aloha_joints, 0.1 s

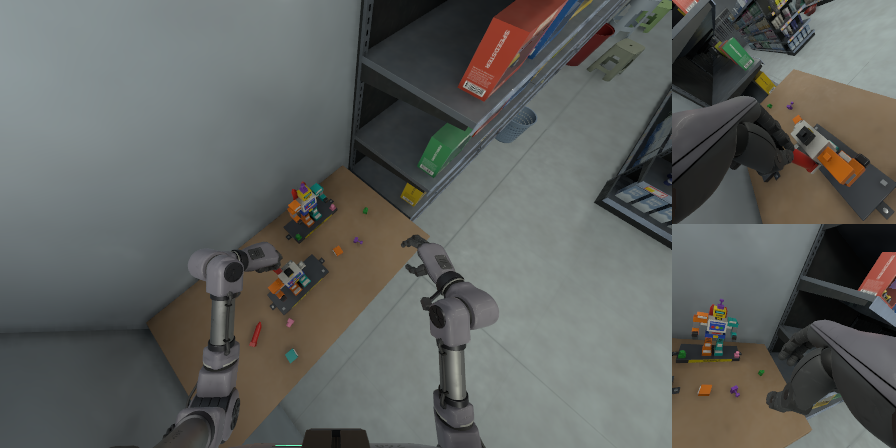R joints -21 4 136 20 -58 0, 405 -214 331, 31 29 -90, 94 7 34, 50, tips 15 15 124, 23 79 125, 5 79 125, -11 40 66, -27 37 60. L joints -5 7 121 38 -92 -48, 389 204 256, 0 0 -100, -50 86 0, 0, tips 15 -41 123, 21 -50 125, 5 -49 124, -12 -41 60, -27 -39 54. Torso joints 670. Base. Head 0 66. Camera 220 0 980, 41 0 -91, 0 -100 0
[-0.089, 0.125, 2.119, 0.660, -1.613, -0.840, 0.00, 0.015, -0.041, 0.123, 0.021, -0.050, 0.125, 0.005, -0.049, 0.124, -0.012, -0.041, 0.060, -0.027, -0.039, 0.054, -0.368, 0.075, 2.372, 0.352, -1.007, 0.006, 0.52, 0.015, 0.015, 0.124, 0.023, 0.079, 0.125, 0.005, 0.079, 0.125, -0.011, 0.040, 0.066, -0.027, 0.037, 0.060, 0.670, 0.000, 0.000, 0.000, 0.001, 1.153]

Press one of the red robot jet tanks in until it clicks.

[-0.108, 0.120, 2.098, 0.656, -1.595, -0.856, 0.00, 0.015, -0.046, 0.122, 0.021, -0.046, 0.124, 0.005, -0.049, 0.124, -0.012, -0.041, 0.062, -0.027, -0.038, 0.056, -0.374, 0.081, 2.377, 0.353, -1.006, 0.011, 0.52, 0.015, 0.014, 0.124, 0.023, 0.079, 0.125, 0.005, 0.079, 0.125, -0.011, 0.040, 0.066, -0.027, 0.037, 0.060, 0.669, 0.000, 0.000, 0.000, 0.001, 1.153]
